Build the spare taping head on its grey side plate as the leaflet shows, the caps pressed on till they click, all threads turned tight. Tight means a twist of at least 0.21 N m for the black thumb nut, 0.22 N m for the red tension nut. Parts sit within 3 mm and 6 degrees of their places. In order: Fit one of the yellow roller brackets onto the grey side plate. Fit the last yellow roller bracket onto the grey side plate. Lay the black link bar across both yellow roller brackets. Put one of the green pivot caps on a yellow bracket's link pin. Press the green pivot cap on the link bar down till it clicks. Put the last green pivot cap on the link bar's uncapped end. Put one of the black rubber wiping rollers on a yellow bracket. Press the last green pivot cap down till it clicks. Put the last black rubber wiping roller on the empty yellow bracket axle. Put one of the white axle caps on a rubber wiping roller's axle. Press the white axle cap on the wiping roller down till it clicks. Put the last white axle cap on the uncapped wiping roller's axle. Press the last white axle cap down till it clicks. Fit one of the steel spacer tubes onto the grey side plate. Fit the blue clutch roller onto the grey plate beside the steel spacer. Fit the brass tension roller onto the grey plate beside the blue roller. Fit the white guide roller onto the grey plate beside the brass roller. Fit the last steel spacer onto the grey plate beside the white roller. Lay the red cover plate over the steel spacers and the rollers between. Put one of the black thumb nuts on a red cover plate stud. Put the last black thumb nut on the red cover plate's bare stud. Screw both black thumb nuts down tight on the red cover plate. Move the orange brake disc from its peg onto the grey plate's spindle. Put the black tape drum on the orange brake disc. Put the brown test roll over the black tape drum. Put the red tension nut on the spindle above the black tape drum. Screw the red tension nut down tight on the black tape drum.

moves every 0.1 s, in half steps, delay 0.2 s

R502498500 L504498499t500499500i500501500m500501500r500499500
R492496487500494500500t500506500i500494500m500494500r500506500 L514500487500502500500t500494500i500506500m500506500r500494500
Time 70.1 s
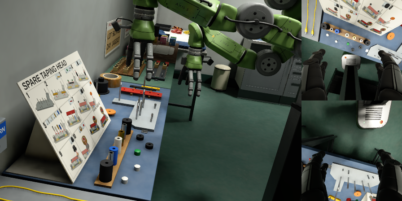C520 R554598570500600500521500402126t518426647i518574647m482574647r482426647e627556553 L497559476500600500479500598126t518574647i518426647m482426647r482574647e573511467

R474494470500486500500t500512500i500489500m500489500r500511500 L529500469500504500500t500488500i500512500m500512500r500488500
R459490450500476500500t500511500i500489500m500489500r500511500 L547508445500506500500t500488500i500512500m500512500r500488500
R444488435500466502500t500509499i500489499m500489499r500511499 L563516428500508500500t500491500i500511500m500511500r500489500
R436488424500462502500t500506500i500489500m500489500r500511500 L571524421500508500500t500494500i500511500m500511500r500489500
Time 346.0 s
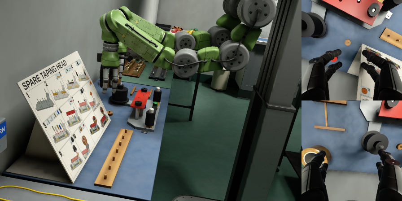C520 R472598604500600500501500400126t519426647i518574647m482574647r482426647e547555611 L469597538500600501527500404051t519533647i518466647m482467647r482533647e541561527

R473528600
R474532596
R475534592
R479534579
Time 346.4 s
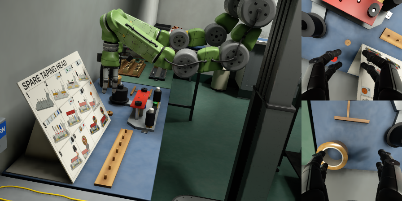C520 R466603624501600500501500400126t519426647i518574647m482574647r482426647e542554620 L469597538501600501527500404051t519533647i518466647m482467647r482533647e541561527

R486530557
R493520532
R500506510
hold
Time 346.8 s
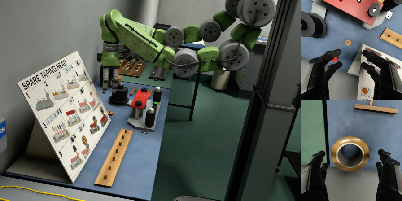C520 R461611642501600500501500400126t519426647i518574647m482574647r482426647e537552629 L469597538501600501527500404051t519533647i518466647m482467647r482533647e541561527

hold
hold
hold
hold
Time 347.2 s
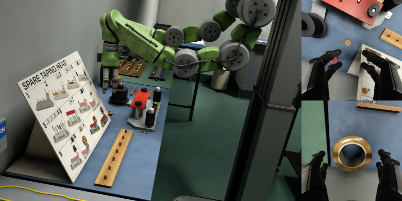C520 R461612642500600500501500400126t519426647i518574647m482574647r482426647e537552629 L469597538501600501527500404051t519533647i518466647m482467647r482533647e541561527

hold
hold
hold
R504498497
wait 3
R502506498t500505500i500495500m500495500r500505500
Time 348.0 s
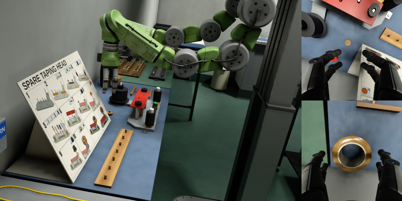C520 R461612642500600500501500400126t519426647i518574647m482574647r482426647e537552629 L469597538501600501527500404051t519533647i518466647m482467647r482533647e541561527

R502516498
R504522499t500505500
R504524499t500503499i500497499m500497499r500504499
R502518500t500503500i500496500m500496500r500504500
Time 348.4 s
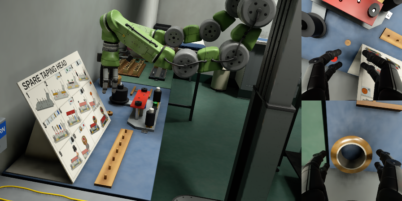C520 R461614642500600500501500400123t519430647i518570647m482570647r482430647e537553629 L469597538501600501527500404051t519533647i518466647m482467647r482533647e541561527

R502512500t500503500i500496500r500504500
Rt500503500i500496500m500496500r500505500
R504500499t500503500i500496500m500496500
Rt500503500i500496500m500496500r500504500
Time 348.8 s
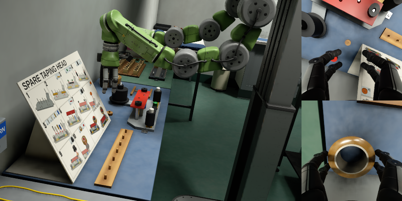C520 R460618642500600500501500400114t519435647i518565647m482566647r482435647e537554629 L469597538501600501527500404051t519533647i518466647m482467647r482533647e541561527

Rt500503500i500496500m500496500r500504500
Rt500503500i500496500m500496500r500504500
Rt500499500i500501500m500501500r500501500
R504496497t500510502i500483502m500484502r500517502
R505484493t500523502i500465500m500465500r500535500
R507468484t500533500i500451495m500451496r500549495
R512452465
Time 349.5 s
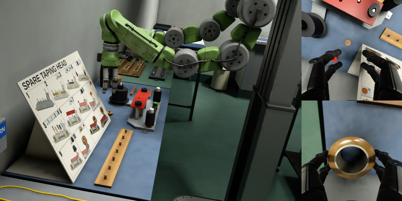C520 R461618642500600500501500400108t519438647i518561647m482562647r482439646e537554629 L469597538501600501527500404051t519533647i518466647m482467647r482533647e541561527

R519444446
R524440431
R527440420
R528442414
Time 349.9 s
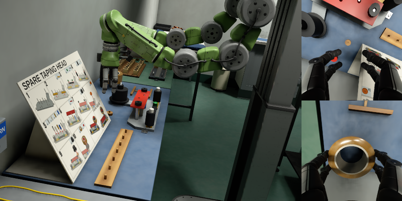C520 R463610635500600500501500400102t519440647i518558647m482559647r482441647e540555625 L469597538501600500527500404051t519533647i518466647m482467647r482533647e541561527

R527444412
R529448410
R529448410
R529452408
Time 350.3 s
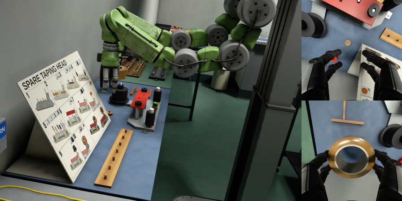C520 R467599619499600500501500400102t519440647i518558647m482559647r482442647e544554617 L469597538501600501527500404051t519533647i518466647m482467647r482533647e541561527

R530454407
R532460405
R530466407
R525484423
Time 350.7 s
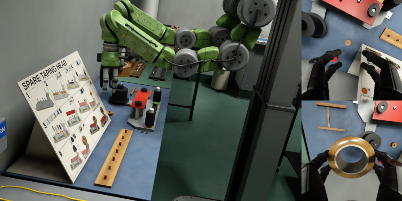C520 R474588597500600500501500400102t519440647i518558647m482559647r482442647e546550609 L469597538501600501527500404051t519533647i518466647m482467647r482533647e541561527

R519504444
R511538472
R507566493
R505566503
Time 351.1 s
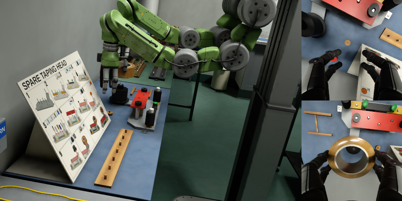C520 R478585580500600501501501400102t519440647i518558647m482559647r482442647e548549601 L469597537501600501527500404051t519533647i518466647m482467647r482533647e541561527

R503548504
R502522502
R502504502
hold
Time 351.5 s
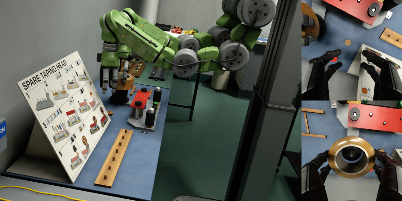C520 R479598579500600500501500400102t519440647i518558647m482559647r482442647e550558601 L469597538501600501527500404051t519533647i518466647m482467647r482533647e541561527

hold
hold
hold
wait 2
R502496502
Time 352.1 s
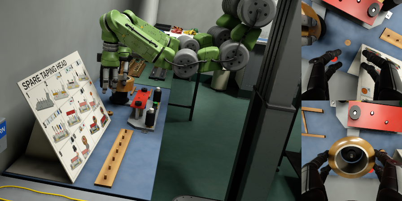C520 R479599579500600500501500400102t519440647i518558647m482559647r482442647e550559601 L469597538501600501527500404051t519533647i518466647m482467647r482533647e541561527

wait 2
R502500502
R504504501
R504504501
R502508502
R502518502
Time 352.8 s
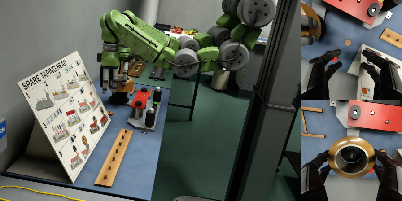C520 R479600579500600500501500400102t519440647i518558647m482559647r482442647e550559601 L469597538501600501527500404051t519533647i518466647m482467647r482533647e541561527

R504530501
R504544501
R504554501
R504550501
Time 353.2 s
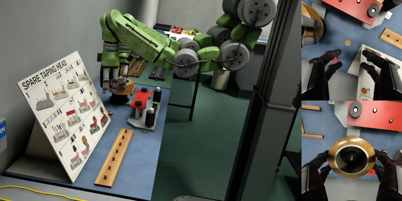C520 R479604579500600500501500400102t519440647i518558647m482559647r482442647e550561601 L469597538501600501527500404051t519533647i518466647m482467647r482533647e541561527

R502540502
R504532501
R505528503
R505528503
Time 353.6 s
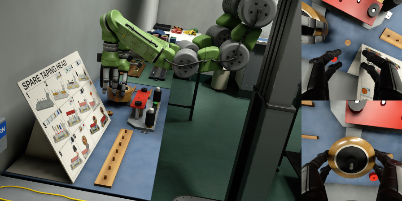C520 R479612579500600500501500400102t519440647i518558647m482559647r482442647e551564601 L469597538501600501527500404051t519533647i518466647m482467647r482533647e541561527

R505532503
R505534503500500498500
hold
hold
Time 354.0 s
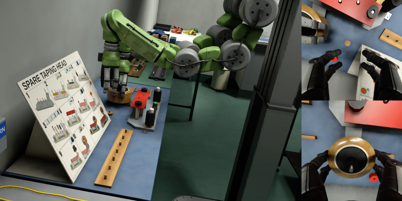C520 R478613579499600500501500400102t519440647i518558647m482559647r482441647e551565602 L470597538500600501527501404051t519533647i518466647m482467647r482533647e541561527

hold
hold
R507518503t499524501i500464499m500464499r500536499 L498500500500498500500t500497500i500503500m500503500r500497500
R507504503500498498500t500508501i500488501m500488501r500512501 Lt500496499i500505499m500505499r500495499
R505502503500498498500t500499500i500501500m500501500r500499500 L498500500t500491498i500514497m500513497r500487497
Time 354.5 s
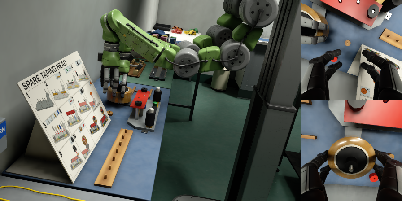C520 R478613579499600500501500400102t519440647i518558647m482559647r482441647e551565602 L470597538500600501527500404051t519533647i518466647m482467647r482533647e541561527

Rt500499500i500501500m500501500r500499500 L500498502t500498499i500503499m500503499r500497499
Rt500498500i500501500m500501500r500498500 L492490512t500501501i500498501m500498501r500502501e487486506
R506498501t500498500i500501501m500501501e500500500 L478488524e476472512
R504480501t500495500i500504501m500505501r500495501 L456498540498502500500t500502501i500497501e457470522
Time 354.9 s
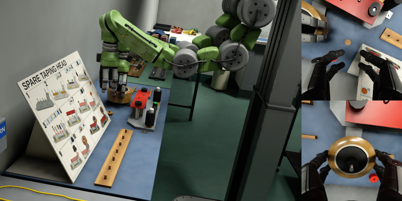C520 R478613579500600500502500400106t520438647i518560647m482561647r482440647e551565602 L469597537501600501528500404037t519527646i518474645m482474645r482526645e541561527

R503458504500502500500i500505500m500505500r500495500 L438516553e446476528
R502444510t499498500i500503500 L433538556500500502500
R503442520m500500499 L440556551
R509450551e500472522 L455570542
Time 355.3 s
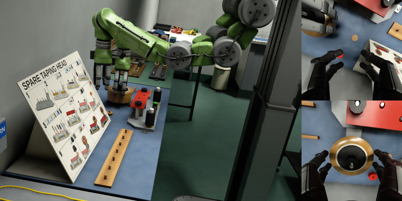C520 R479611579500600500502500400113t519434647i518564647m482564648r482436647e551565602 L461597544501600500527500404043t519530647i518470647m482470647r482530647e532555531

R514460583e513468538 L471576530e484492511
R516470603m500501500e518468546 L487564517e493502505
R517478609m500501500e518472546 L497548507e489500504
R515484609e516478544 L500526502e492496501
